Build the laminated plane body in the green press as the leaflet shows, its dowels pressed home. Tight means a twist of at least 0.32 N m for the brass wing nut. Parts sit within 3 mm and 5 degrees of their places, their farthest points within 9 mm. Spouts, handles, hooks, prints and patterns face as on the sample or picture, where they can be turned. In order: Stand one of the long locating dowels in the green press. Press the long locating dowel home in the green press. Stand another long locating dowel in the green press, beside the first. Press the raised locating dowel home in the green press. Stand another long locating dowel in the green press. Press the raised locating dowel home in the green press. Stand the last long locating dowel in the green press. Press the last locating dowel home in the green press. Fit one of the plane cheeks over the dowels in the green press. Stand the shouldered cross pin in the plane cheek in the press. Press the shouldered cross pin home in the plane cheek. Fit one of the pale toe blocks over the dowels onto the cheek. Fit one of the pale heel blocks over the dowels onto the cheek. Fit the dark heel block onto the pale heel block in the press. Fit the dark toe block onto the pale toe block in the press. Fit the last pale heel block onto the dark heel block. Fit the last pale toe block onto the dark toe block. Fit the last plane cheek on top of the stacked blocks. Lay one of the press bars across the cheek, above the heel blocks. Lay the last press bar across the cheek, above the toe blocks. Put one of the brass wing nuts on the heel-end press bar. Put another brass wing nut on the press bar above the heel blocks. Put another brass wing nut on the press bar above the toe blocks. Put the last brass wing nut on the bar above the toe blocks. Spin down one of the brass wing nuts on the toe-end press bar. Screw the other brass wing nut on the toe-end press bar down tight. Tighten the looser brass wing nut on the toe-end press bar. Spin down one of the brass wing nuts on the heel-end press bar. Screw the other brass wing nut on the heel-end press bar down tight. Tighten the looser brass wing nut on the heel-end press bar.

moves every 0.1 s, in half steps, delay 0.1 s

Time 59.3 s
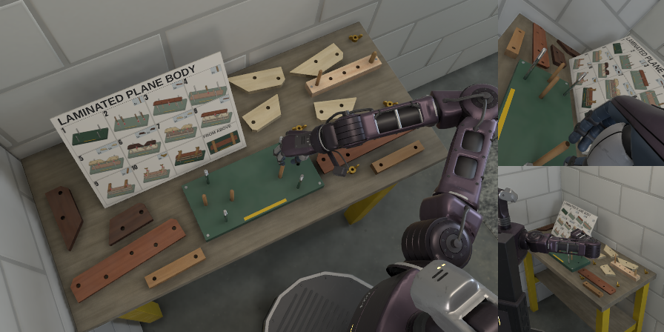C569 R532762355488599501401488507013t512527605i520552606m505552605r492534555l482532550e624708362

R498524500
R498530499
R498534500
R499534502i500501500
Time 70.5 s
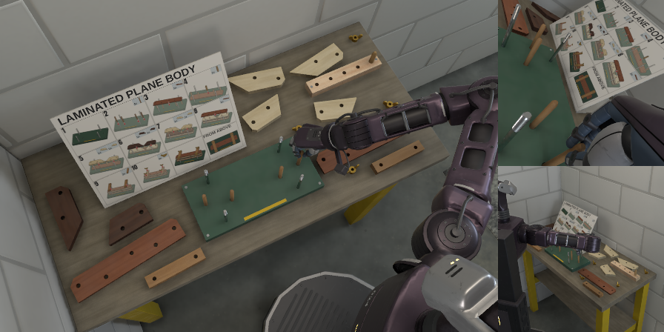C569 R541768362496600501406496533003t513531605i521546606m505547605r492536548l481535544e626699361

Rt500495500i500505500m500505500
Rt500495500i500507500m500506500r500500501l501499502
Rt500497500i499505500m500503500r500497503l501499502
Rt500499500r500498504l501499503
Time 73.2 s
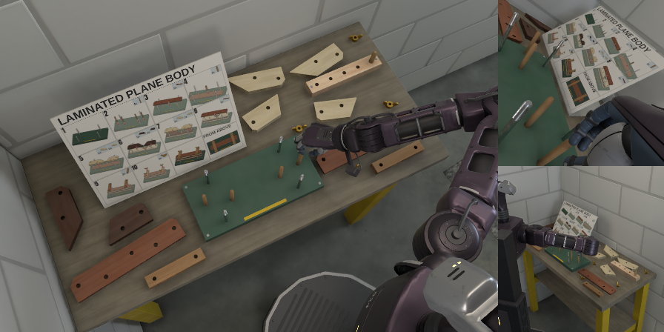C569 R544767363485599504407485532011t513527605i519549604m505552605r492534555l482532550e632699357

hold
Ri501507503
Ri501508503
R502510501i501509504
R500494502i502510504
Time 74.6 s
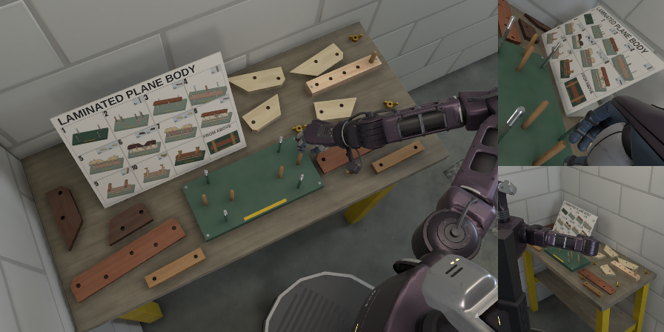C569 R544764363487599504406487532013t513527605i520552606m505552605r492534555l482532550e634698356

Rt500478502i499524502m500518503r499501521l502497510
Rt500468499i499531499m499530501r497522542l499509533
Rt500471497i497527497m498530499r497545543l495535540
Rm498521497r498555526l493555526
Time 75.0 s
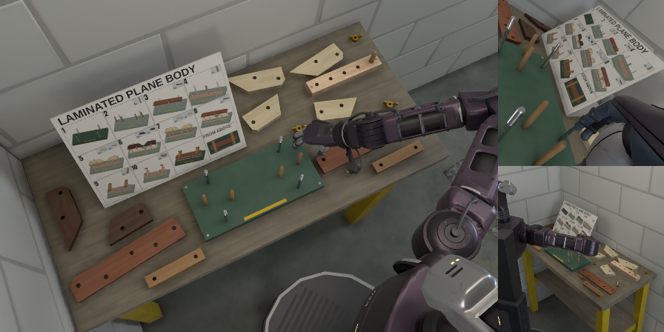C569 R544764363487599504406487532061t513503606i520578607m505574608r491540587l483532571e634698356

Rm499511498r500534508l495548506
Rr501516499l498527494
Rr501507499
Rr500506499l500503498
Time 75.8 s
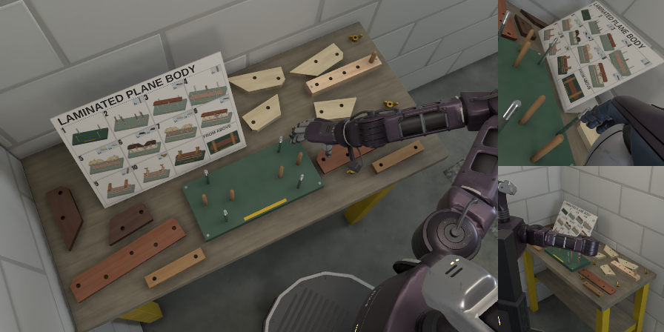C569 R546764366488599504407488536081t513490603i517588605m504589605r490589602l477587586e635698356

R550518566497528497500t500503501i500498501m500498500r500498500l500499501e522502480
R557522577497532497500m500498500r500498500e523504482
R560522582497534495500t500503501i500497501m499500500r500497500l500498501
R562524582497536495500t500507502i500496501m500499500
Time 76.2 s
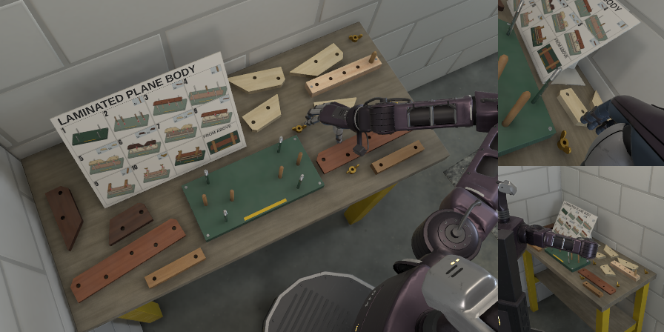C569 R557768380491600504416491554081t513493604i517586605m504587605r490587602l477586587e639698353

R563524584497536495500t500501500i501500500r500497500l500498501
R561522584497534495500t500505501i500499500m500498500
R561522584497534495500t500501499m500496500r500497500l500498501
R560522582497534495500i500500499m500495500l500501500
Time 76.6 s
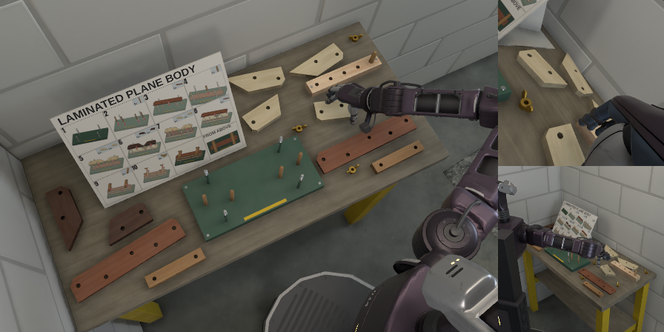C569 R572774400496600502434496575073t513498605i517581607m503585605r490584602l477584588e639697353

R557520577499532494500t500500499i500502499m500495500r500497500l500501500
R551518568499530496500m500497500l500501500
R539514553499524496500t500501500i500503498l500498501
R527508537499516496500i500503498l500496502
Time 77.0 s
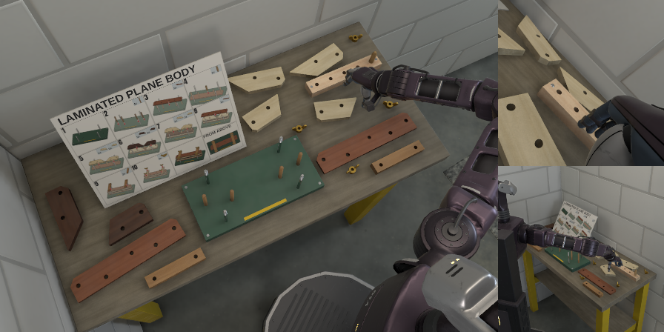C569 R582778413498600500449499586070t513498604i517579607m503581605r490581602l476584588e637697354

R513504522500508498500t500504500i500507498
Rt500508501i500504499m500498500l500498501
Rt500499500i501503498m500499500
R500498498t500497500i501501499
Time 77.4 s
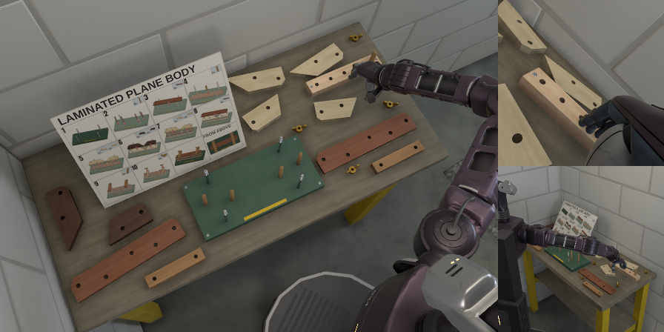C569 R585779417500600500454500589065t513503605i517581607m503580605r490581602l476581589e635698356

Ri500502499m500501500
hold
Ri500503498
Ri500505498
R499500496t500505501m500499500
Rt500508501i500504499m500498500
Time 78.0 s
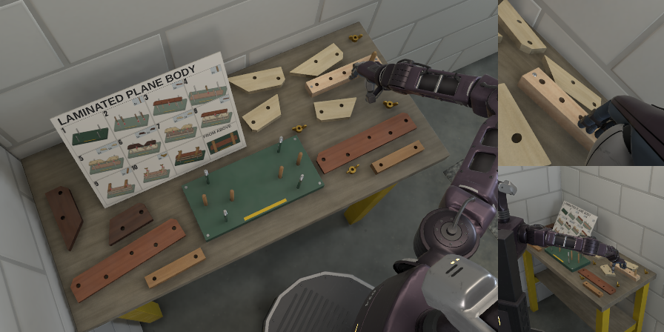C569 R585779417500600500454500589069t513499605i517580607m503580605r490581602l476581589e635698356

hold
R497498497
Rt500503500i500502500m500499500
Rt500493499i500502499m500502500
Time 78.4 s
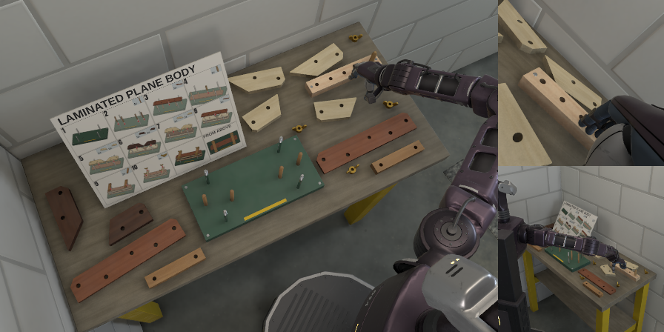C569 R585779417500600500454500589061t513506606i517581607m503578605r490581602l476581589e635698356

B500501500
Ri500499499 B495507500
Rt500498500i501500500 B486518500
Rt500504500m500498500 B477531501
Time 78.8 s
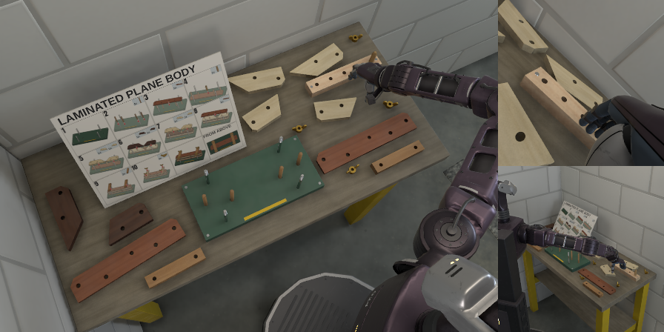C569 R585779415500600499454501589069t513500605i517582606m503580605r490581602l476581589e635697355

Rt500499500i500498500m500500499 B471540501
Rm500501500 B467545501
R499500496m500501500 B467544500
B471539501
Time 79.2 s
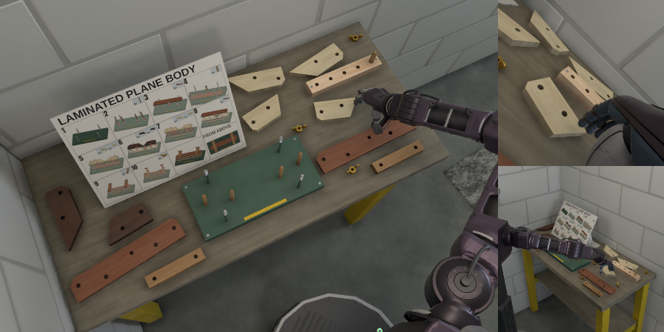C569 R587778390500600500454500589068t513499605i517580606m503580605r490581602l476581589e638697330

B479530501
B488517500
hold
hold
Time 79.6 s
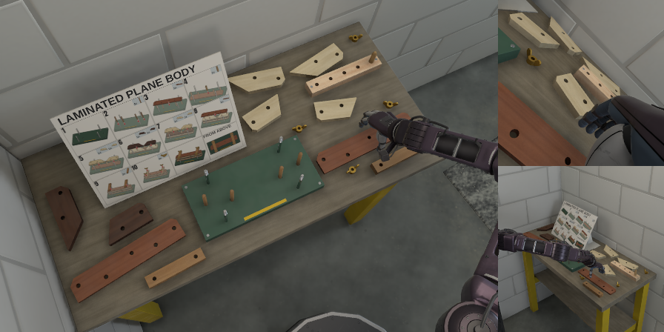C569 R589778379500600500454500589069t513499605i517580606m503580605r490581602l476581589e639698320

hold
hold
hold
hold
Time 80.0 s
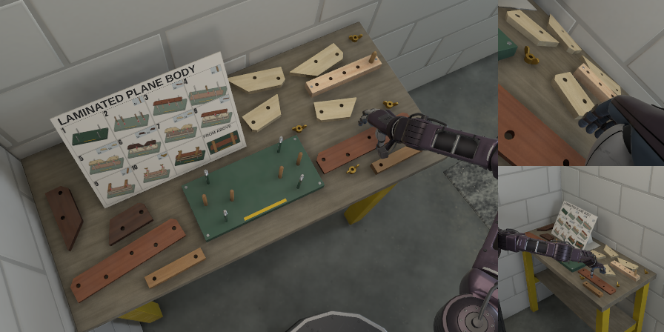C569 R589779381500600500454500589069t513499605i517580606m503580605r490581602l476581589e639698320

hold
hold
R496518501
R496536501
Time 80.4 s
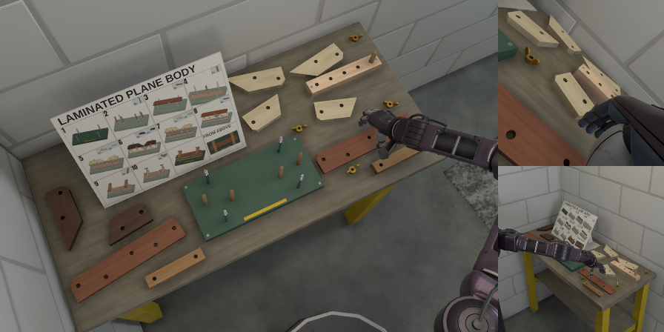C569 R589779380500600500454500589069t513499605i517580606m503580605r490581602l476581589e639698320

R496546501
R498544500
R498538499
R498530499
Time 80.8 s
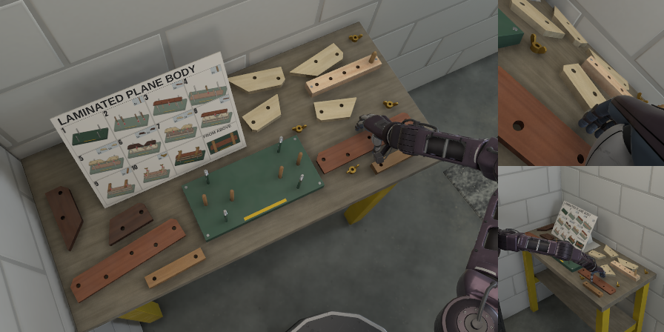C569 R588788381500600500454500589069t513499605i517580606m503580605r490581602l476581589e634699323

R500518498
hold
hold
Rt500504500i500497500m500494501r500495500l500496502
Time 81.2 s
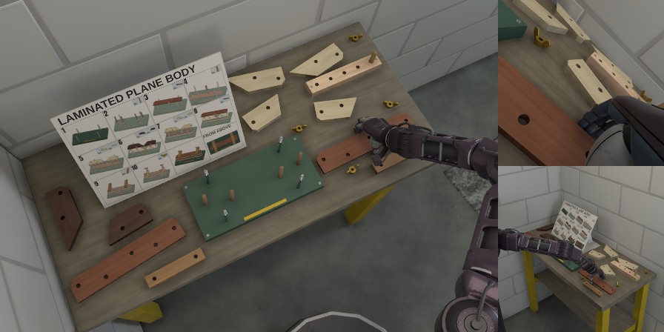C569 R588791381499600500454500589069t513499605i517580606m504581605r490581602l476581589e631701324

hold
Ri500497500r500495500
Rt500503500i500497500m500495500r500495500l501496501
Rt500503500i500497500m500495500r500495500l501493501
Rt500503500i500497500m500495500r500495500
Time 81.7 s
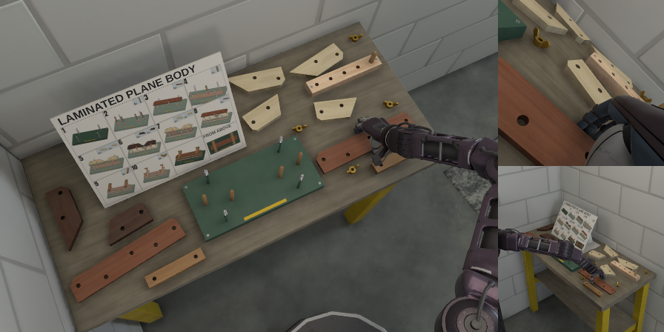C569 R588791381499600500453499589063t513502605i517576606m504579605r490575602l477576591e631701324

Rt500504500i500497500m500495500r500495500l500495500
Rt500499500i500497500m500495500r499500500l500496500
Ri500496500m500495500r500501500l500496500
Rm500495501l500496500
Ri500496500m500495501l500496500
Ri500496500m500495500l500496500
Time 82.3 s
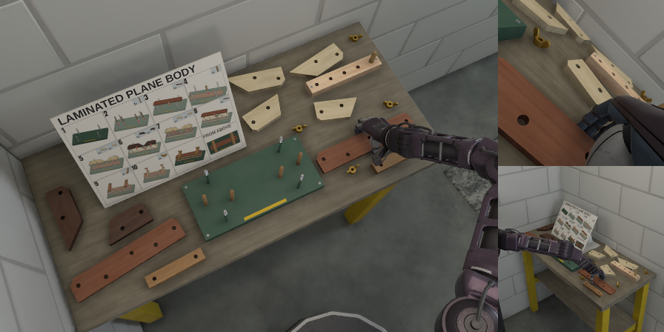C569 R588791381499600500454499589058t513502605i517572606m504573605r490573602l477566592e631701324

Ri500501500l500496500
Rm500495500l500496500
Rt500499500m500495500l500496500
Rt500504500i500498500m500499500l500506500
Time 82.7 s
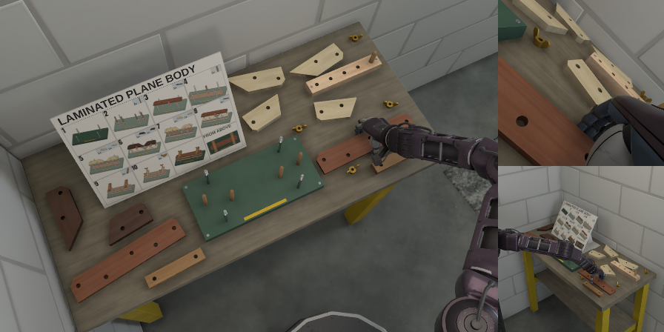C569 R588791381499600500454499589058t513501605i517572606m504571605r490573602l477561592e631701324

Rt500513500i500493500m500497500r500499500
Rt501522499i500489499m500495499r500498500
Rt501521499i500488499m500494499r500497500
Rt501521498i500487498m500491499l500499500
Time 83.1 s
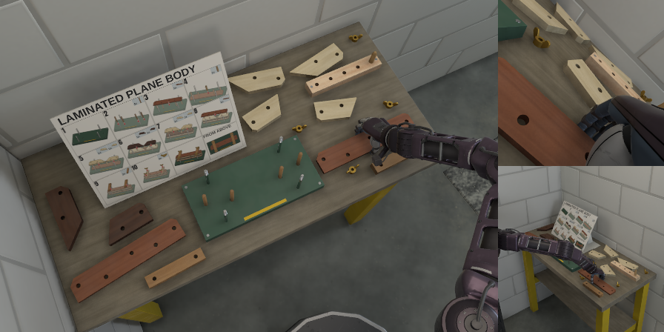C569 R588791381499600500454499589054t513504605i517571605m504571605r490572602l477567592e631701324

Rt501521498i500487499r500497500
hold
hold
R497484497
R495462497
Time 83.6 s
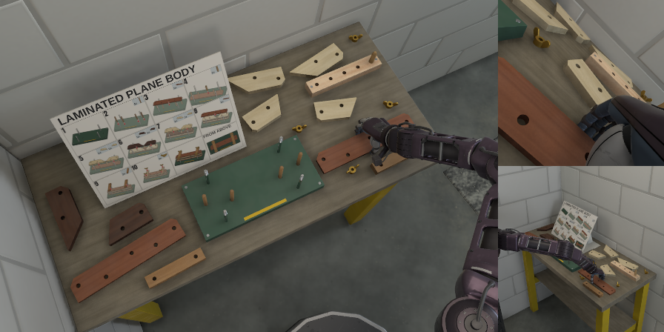C569 R588791381500600500454500589054t513504605i518570605m504570605r490571602l477566592e631701324

R486434491
R474414486
R464402480
R456402479
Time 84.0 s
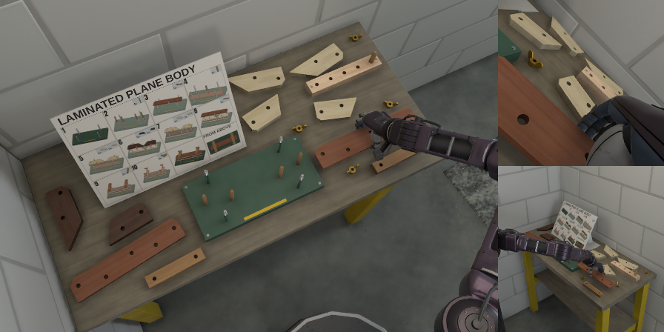C569 R585777380500600500454500589054t513504605i518570605m503570605r490571602l477566592e637698321

R440412473
R424428466500502500500
R408450460
R400470458
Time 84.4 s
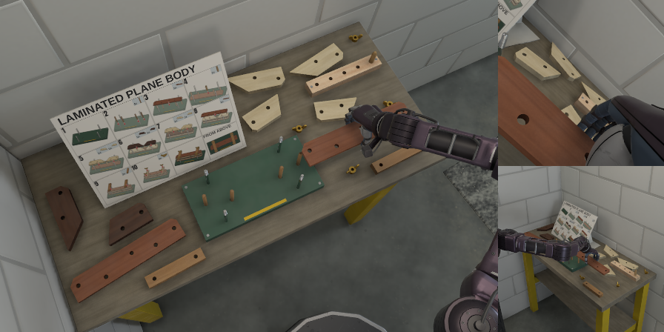C569 R570759373500600500455500589054t513504605i518570605m503570605r490571602l477566592e638696321

R397486456
R395492455
R396498452t499522498
R396498452500502500500
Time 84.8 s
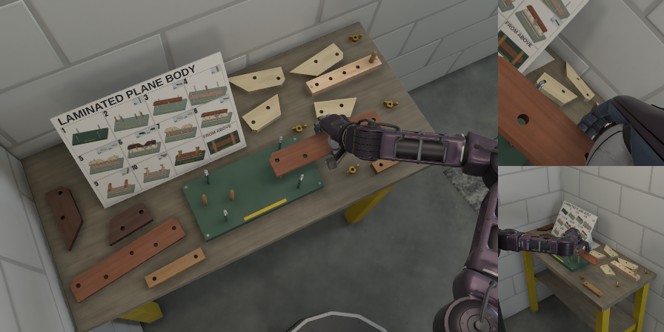C569 R551757365500600500455500589054t513504605i518570605m503570605r490571602l477566592e628698326

R396500452e408506530
R394502453e407500524
R397508454
R401514455
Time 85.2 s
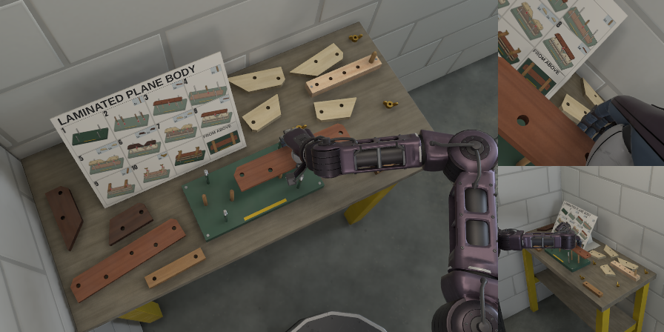C569 R530758356500600500455500590054t512504605i518570605m503570605r490571602l477566592e610699332

R406518456
R417518462
R444520472
R469518483
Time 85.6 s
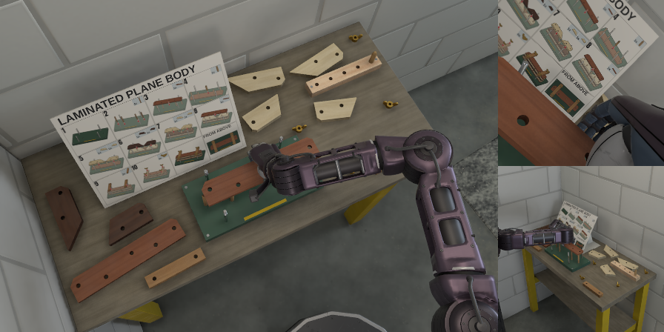C569 R512762348500600500456500590054t512504605i518570605m503570605r490571602l477566592e591702333

R488512491
hold
hold
R501496498500502500500
hold
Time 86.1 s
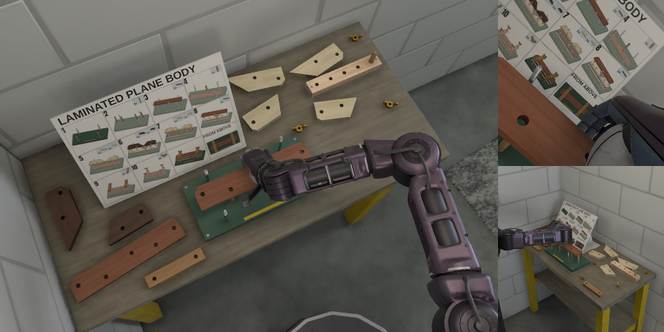C569 R509764347500600500455500590054t512504605i518570605m503570605r490571602l477566592e586703332

hold
R500500500
R500506500
R502510500502498500500
